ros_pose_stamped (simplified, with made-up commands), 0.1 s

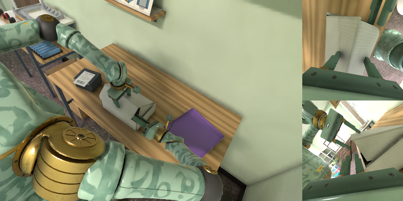R 398 -184 136, 13 99 -1, 81 -11 -58, 14. L 440 -79 159, 18 -1 -98, -98 11 -18, 72. Base. Camera 31 -388 779, 59 24 -77, 49 -87 11
right_pose: {position: {x: 0.3979, y: -0.1842, z: 0.1359}, orientation: {x: -0.652, y: -0.286, z: -0.362, w: 0.601}}
right_gripper: {position: 0.0140}
left_pose: {position: {x: 0.4396, y: -0.0793, z: 0.1587}, orientation: {x: -0.664, y: 0.742, z: -0.067, w: 0.064}}
left_gripper: {position: 0.0721}
base: {forward: 0.0000, left: 0.0000, turn_left: 0.000}

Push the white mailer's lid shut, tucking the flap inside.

right_pose: {position: {x: 0.4374, y: -0.2080, z: 0.1323}, orientation: {x: -0.695, y: -0.250, z: -0.336, w: 0.584}}
left_pose: {position: {x: 0.4402, y: -0.0793, z: 0.1578}, orientation: {x: -0.664, y: 0.742, z: -0.067, w: 0.065}}
left_gripper: {position: 0.0720}
base: {forward: 0.0001, left: -0.0001, turn_left: 0.000}
